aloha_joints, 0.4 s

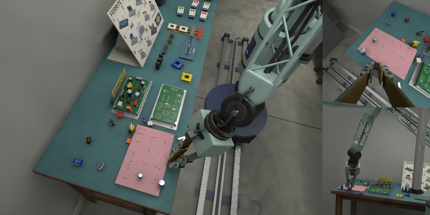R joints -71 49 108 -78 15 -60, 387 778 45, 35 22 -91, 46 -89 -4, 14. Torso joints 158. Base. Camera 418 1045 772, 9 -54 -84, -96 -28 7
[-1.243, 0.863, 1.888, -1.365, 0.268, -1.054, 0.08, 0.158, 0.000, 0.000, 0.000]

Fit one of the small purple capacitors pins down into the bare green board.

[-1.267, 0.869, 1.856, -1.191, 0.373, -0.906, 0.00, 0.158, 0.000, 0.000, 0.000]
